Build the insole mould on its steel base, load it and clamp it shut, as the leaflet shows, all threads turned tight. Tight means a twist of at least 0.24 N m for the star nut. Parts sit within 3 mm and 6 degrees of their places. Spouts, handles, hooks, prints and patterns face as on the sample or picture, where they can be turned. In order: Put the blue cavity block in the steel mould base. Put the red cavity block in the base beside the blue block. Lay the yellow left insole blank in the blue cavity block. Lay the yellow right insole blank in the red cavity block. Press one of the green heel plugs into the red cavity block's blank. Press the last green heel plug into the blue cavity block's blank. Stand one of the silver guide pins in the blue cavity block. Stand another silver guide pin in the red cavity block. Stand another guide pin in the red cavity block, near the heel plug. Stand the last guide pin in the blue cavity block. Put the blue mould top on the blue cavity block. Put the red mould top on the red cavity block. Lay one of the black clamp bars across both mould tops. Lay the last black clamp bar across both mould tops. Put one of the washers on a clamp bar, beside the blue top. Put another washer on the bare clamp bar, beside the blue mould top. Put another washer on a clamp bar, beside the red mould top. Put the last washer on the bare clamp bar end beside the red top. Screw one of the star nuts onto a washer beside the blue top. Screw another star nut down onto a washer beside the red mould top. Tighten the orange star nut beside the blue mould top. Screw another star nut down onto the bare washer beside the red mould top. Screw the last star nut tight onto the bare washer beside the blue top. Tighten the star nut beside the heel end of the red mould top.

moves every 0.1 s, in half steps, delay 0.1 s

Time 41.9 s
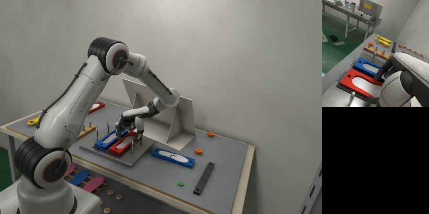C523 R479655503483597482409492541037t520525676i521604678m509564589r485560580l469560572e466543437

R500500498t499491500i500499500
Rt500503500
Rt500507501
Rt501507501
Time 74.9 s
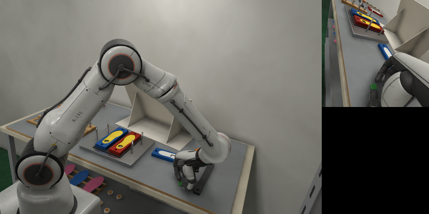C523 R542667447501600500464500593012t524543654i525590656m509562605r485557594l470556585e480538403

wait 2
Rt500501500i500499500
R500500500t500505500i500495500
hold
Ri501495500
Rt500502500i501495500
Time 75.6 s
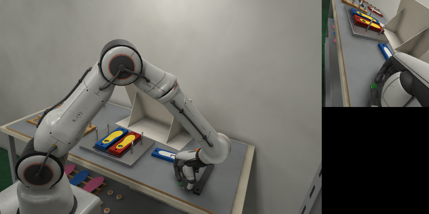C523 R542667447501600500464500593005t524548654i525586657m509562605r485557594l470556585e480538403

Rt500502500
Rt500499499i500498499
Rt500502498i500497498m500500497r500501497l500500498
R499500498m500500496r500500496l500500496
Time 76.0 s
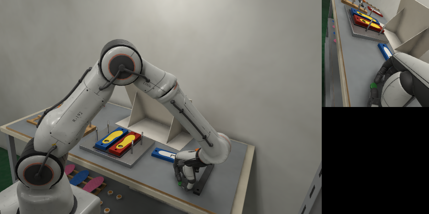C523 R542667448501600500464500593004t524547654i526583656m509562604r485557593l470556584e480538403

Rt501505499i501496499m500500495r500500496
Rm500500495r500500496l501501496
Rt501506498i501495498m500500496r500501496l501501497
Rm500500496r500501496l501501497
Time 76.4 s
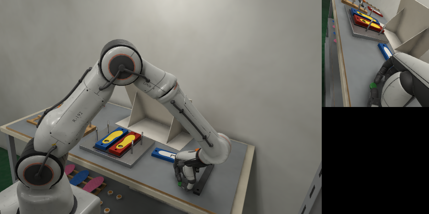C523 R543667447501600500464500593004t525548655i526583657m509562599r486557588l470557580e480538403

R498498500t501507497i501494497m500500496r500501497l500501497
R496478501t501508497i501493497m500501496r500501497l500501497
R492450500
R469428499500498500500t501509497i501492497m500501497r500501497l500501497
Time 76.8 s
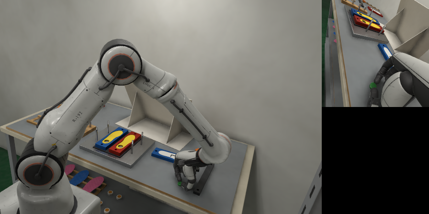C523 R542664447501600500464500593004t525548655i526583657m509562594r486558584l469558576e477536403

R445420497500494500500
R418434499500492500500t501509496m500501497r500501497l500501498
R402456497500490502500
R394476498500490502500m500501498r499502498l500500499
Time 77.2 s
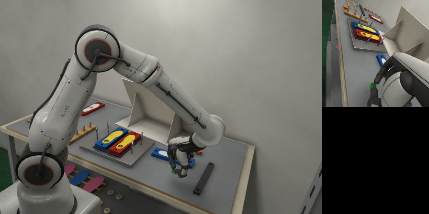C523 R526649447502600501459500591004t525548655i525583657m509564590r486559581l469559573e459528400

R391486499500492502500
R389494507499492504500
R391498518499490504500
R397500537499490504500
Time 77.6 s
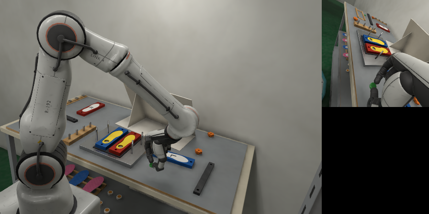C523 R503647449502600500453501588004t525548655i525583657m509564589r485560580l468559573e441523396

R407500556501492502500
R423500574501492502500
R438500588501490502500
R448502599501490502500
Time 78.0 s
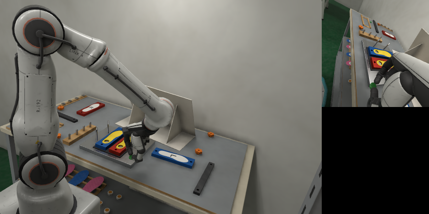C523 R487647462502600500448501586004t525548655i525583657m509564589r485560580l468559573e435523396

R453504602503492503500
R456510599503492503500
R457516597504492501500
R466528576
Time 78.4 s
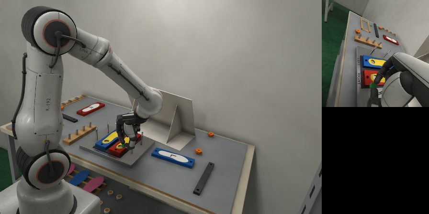C523 R477649486501600499442502581004t525548655i525583657m509564589r485560580l468559573e441524404

R479538544
R492530519
R497512505504500501500
hold
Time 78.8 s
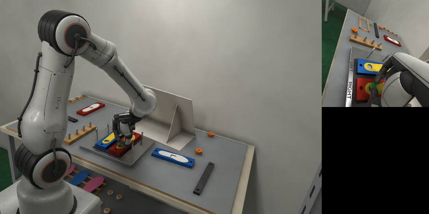C523 R474655493501600500441501581004t525548655i525583657m509564589r485560580l468559573e445525409

hold
hold
hold
hold
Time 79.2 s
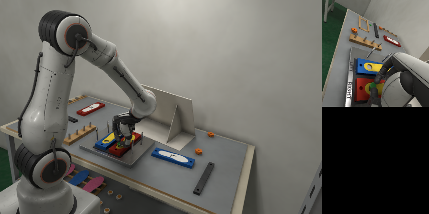C523 R474655493501600501441500581004t525548655i525583657m509564589r485560580l468559573e445525409

R502498499
hold
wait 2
R500500500502500500500
R502504500504498499500
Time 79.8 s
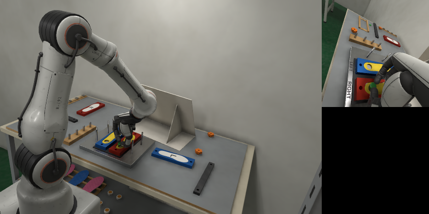C523 R474655493501600501441500581004t525548655i525583657m509564589r485560580l468559573e445525409

R504506499507498497500
R502508499504500499500
R500508500
R500508500
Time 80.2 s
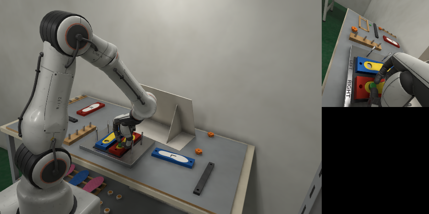C523 R475657493502600504441498581004t525548655i525583657m509564589r485560580l468559573e446526409

R500508500
R500510498
R500498498
hold
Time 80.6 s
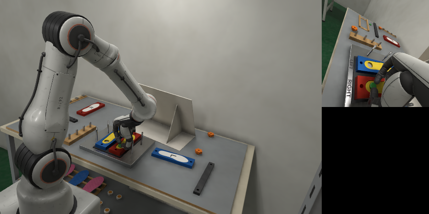C523 R475658493502600504441498581004t525548655i525583657m509564589r485560580l468559573e446526410

hold
hold
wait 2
Rt500508497r500501499
Rt500504498i501496498r500501500
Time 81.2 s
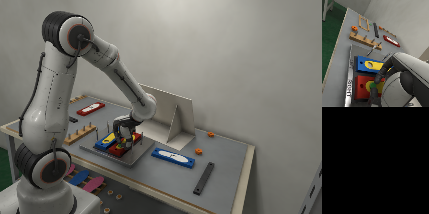C523 R475657493502600504441498581004t525548655i525583657m509564589r485560580l468559573e446526410

Rt500499500i500501500r500499500
Rr500499500
Rt500498500i499502500
Rt500497500i499503500m500500501r500500501l500500501
Rt500499500i500503500m500499507r500499502l500500504
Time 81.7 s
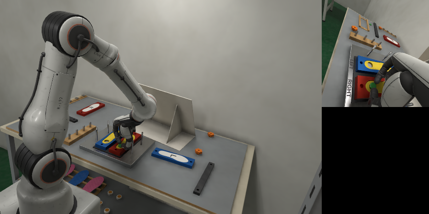C523 R475657493502600504441498581007t525546655i525585657m509564589r486560580l468559573e446526410

Rm500499508r500498509l502497507
Rm500500508l502497506
Rm500499506
Rm500500503r500500503l500500502
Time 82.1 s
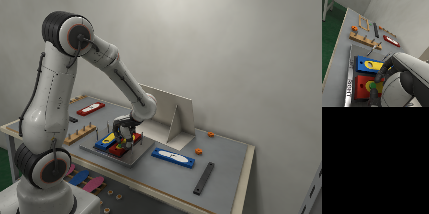C523 R475657493502600504441498581008t525546655i525587657m509563600r486558588l469556580e446526410

R500498498m500499502l500500502
R500494498
R501490496498500500500m499499502r500500502l501500501
R504490493495500497500m499500503r500500502l501500502
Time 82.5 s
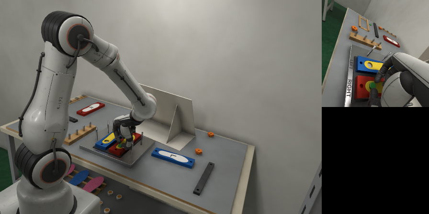C523 R475657493502600503441499581007t525546655i525587657m509562601r486558590l469556582e446525409

R505492489491500496500r500500503
R508492483489500495500m500500503l500500502
R508494483489500495500i500500499l500499501
R508498485489500495500
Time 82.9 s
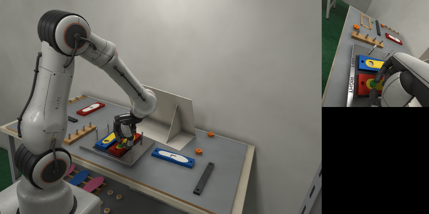C523 R477655490505600496441506581007t525546655i525587657m509562604r486558593l469556584e444525408

R504500491493500496500
hold
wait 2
R500502498
R500506498m500500501
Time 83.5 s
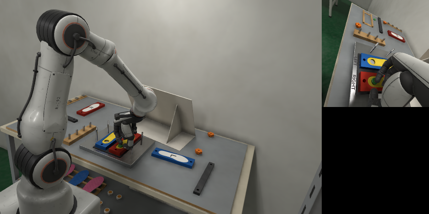C523 R477655488507599493441510580007t525546655i525588656m509562605r486557593l469555584e444525408

R500508498
R500508498498500500500
R500510498
R500510498
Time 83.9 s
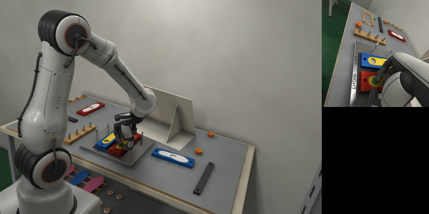C523 R478657488507599492441511580007t525546655i526587656m509561605r486557593l469555584e445525409

R500510498i499500501
R500510498
R499512498i499501502
R500516498
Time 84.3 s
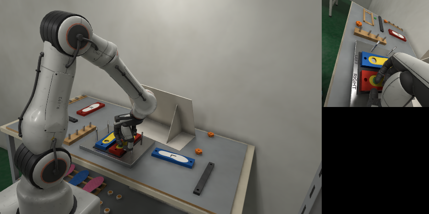C523 R477658489507599492441510580006t525546655i525585655m509561605r486557593l469555584e446526410

R501518496i499502503
R500500498500500500500i499503504
Ri498504504
R500502498i499504503
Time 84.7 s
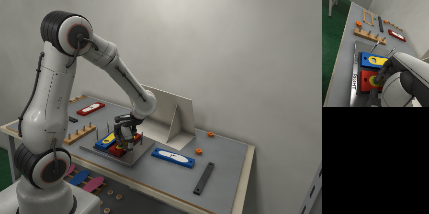C523 R478658489506600493441509580007t525546655i525586657m509561605r486557593l469555584e445526410

hold
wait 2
R493478503499500498500t499498500i498506502
R485454513i498507502
R465442537500496500500t500498500i500503500
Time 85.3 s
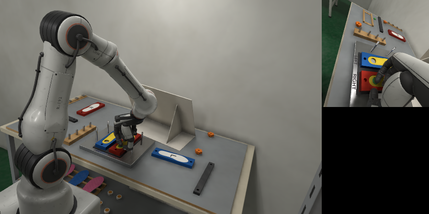C523 R476653490507599492441510580011t524545655i524592659m509562606r486557593l469555584e443525407

R445452559500492502500i500498498
R432470572500490500500
R426484577502488500500
R425492581503488503500i500499499
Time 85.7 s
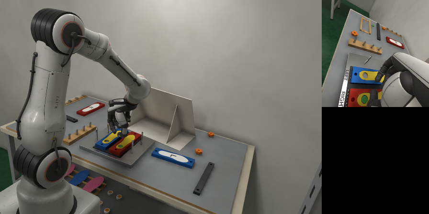C523 R465646502508599492437511577011t525544655i524591657m509561606r486557593l469555584e441525411

R426496579505488505500
R422500576505488505500
R423500572503490503500
R419500571503488503500
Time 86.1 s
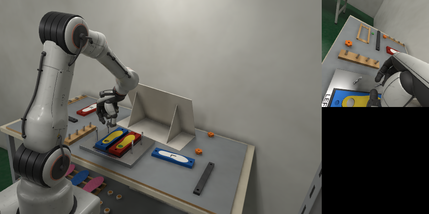C523 R449646520507600494430509571011t525544655i525590656m509561606r486557593l469555584e441528422

R418500569505488503500
R415502564505488503500
R410500561505488503500
R409500557505488505500
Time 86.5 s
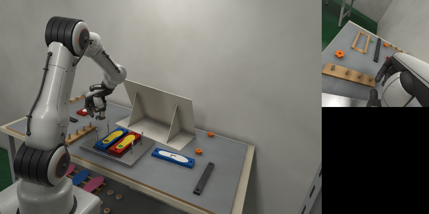C523 R428646537506600495423508563011t525544655i525590656m509561606r486557593l469555584e438532433

R407500554505490505500
R404500549505488505500
R403500545505488503500
R402500541503488503500
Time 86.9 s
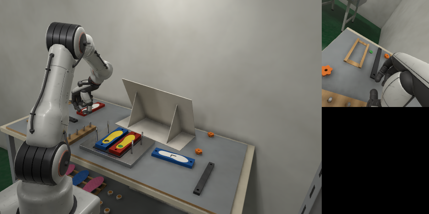C523 R410646547505600497418506557011t525544655i525590656m509561606r486557593l469555584e432538442

R401500538503488505500
R399502536503488505500
R398506533503488505500
R398516531505488505500
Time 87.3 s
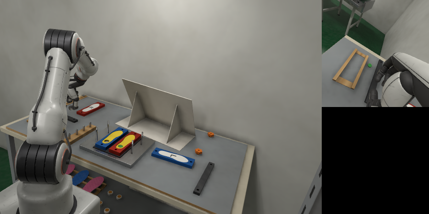C523 R388647556504600498413504549011t525544655i525590656m509561606r486557593l469555584e425545451

R402528530505490505500
R415548527503492505500
R433564521503492503500
R460568511
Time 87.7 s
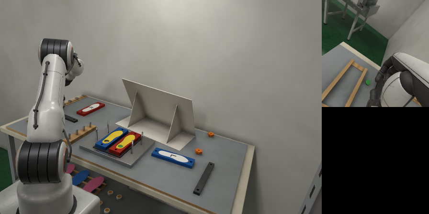C523 R366657564502600499409503541011t525544655i525590656m509561606r486557593l469555584e417556461

R485558505
R500532500
R502510499501500502500
hold
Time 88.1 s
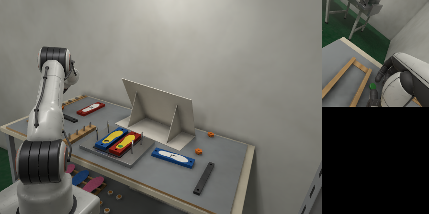C523 R364665565502600500409502541011t525544655i525590656m509561606r486557593l469555584e416559463

hold
hold
hold
R503498497
R503496497
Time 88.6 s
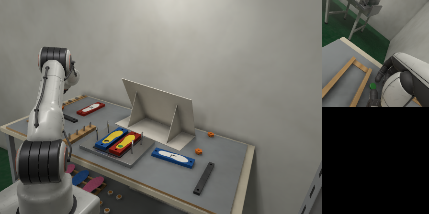C523 R364665565501600500409501541011t525544655i525590656m509561606r486557593l469555584e416559463

R503496497
hold
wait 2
R499500498
R496502499501500502500
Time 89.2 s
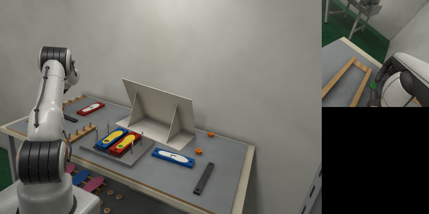C523 R364665565501600500409501541011t525544655i525590656m509561606r486557593l469555584e416559463

R494504501
R496506499
R497508497502498500500
R500506498
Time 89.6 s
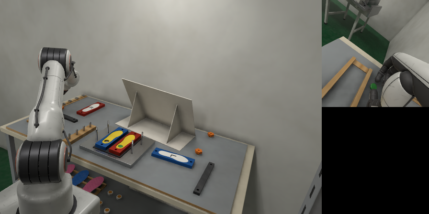C523 R363667565500600501408500540011t525544655i525590656m509561606r486557593l469555584e415560464

hold
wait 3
Rt500501500i500498500
Rt500504500i501495500
hold
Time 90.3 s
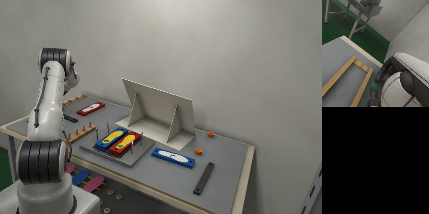C523 R363667565500600501408500540007t525546655i525588657m509561606r486557593l469555584e415560464

Rt500504500i501495500
Ri500495500
Rt500498500i500499500
Rt500501498i500497498m500500498r500500499l501501499
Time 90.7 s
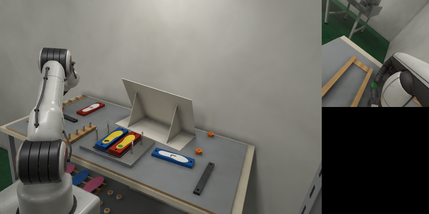C523 R363667565500600501408500540005t525547655i525585657m509561606r486557593l469555584e415560464

R501498496t500502498m500500496r500500496l501501497
Rt500504498i500496498m500500495l501501496
Rm500500496r500500496
R500498498m500500496r500501497l500501497
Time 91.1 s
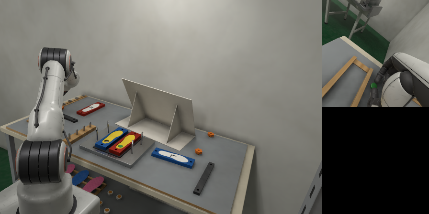C523 R363667565500600501408500540004t524547654i525583656m509562600r486557589l470556580e415560464

Rt501505499i501496499m500500496r500501496l500501497
Ri501495498m500500496r500501496l500501497
R500496498t501503499i501497499m500500496r500501496l500501497
R501476496500502500500i500497499m500500496r500501496l500501497
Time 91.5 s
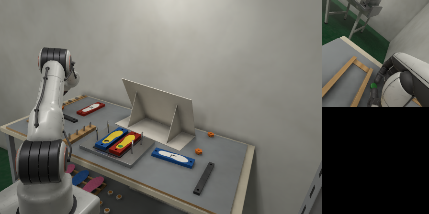C523 R363667565500600501408500540004t524548655i526583656m509562595r486559585l469558577e415560464

R503448497m500501497r499501497
R512420491500504500500t500504498i500496499m500501497r499502498l501501498
R522406485500506500500m500501497r499502498
R539406472500510500500t500506498i501495498m500501497l500501498
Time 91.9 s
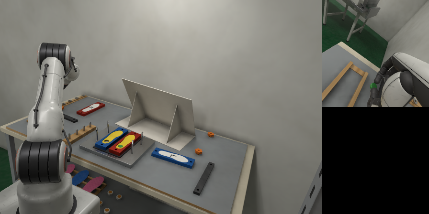C523 R365652564500600502410499543004t524548655i525583657m509563591r485560581l469559574e417553458

R556414462498512500500m500501498r500501498
R573436451498512500500t501507497i501494497
R583454445498514500500t501508497i501493497
R588474439498514500500t501509496i501492496
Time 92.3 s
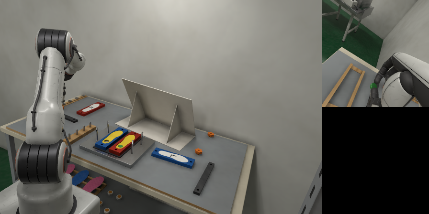C523 R380638554500600502414499552005t524548655i525583657m509564589r486561580l469560572e424539444

R590486439498512500500
R590494439499512498500
R591498437497512497500
R591500437497512497500
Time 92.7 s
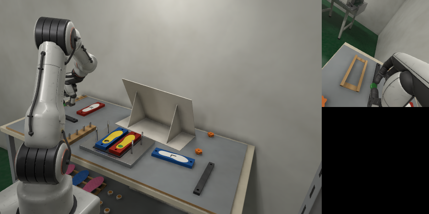C523 R401636539500600502421499561005t524548655i525583657m509564589r486561580l469560572e430531430

R593500436496514499500
R593498436498514500500
R593498436499512498500
R593500438497512497500
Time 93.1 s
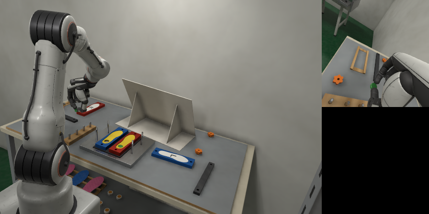C523 R418636527500600503426498568005t524548655i525583657m509564589r486561580l469560572e434526416

R595500438497512497500
R595502438496512499500
R593506438496514499500
R591516437497514497500
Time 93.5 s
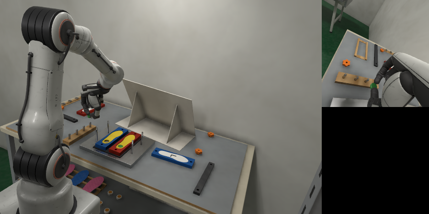C523 R440637512500600502435498576005t524548655i525583657m509564589r486561580l469560572e436524406

R588526441499512498500
R578546448499510498500
R566566456497510497500
R542572471
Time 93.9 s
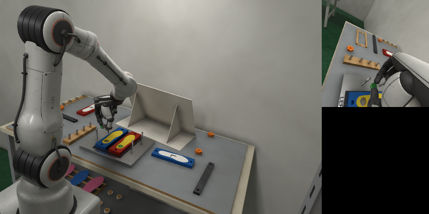C523 R455648502500600501441499580005t524548655i525583657m509564589r486561580l469560572e437524404

R522564485499504498500
R508540494499502498500
hold
hold
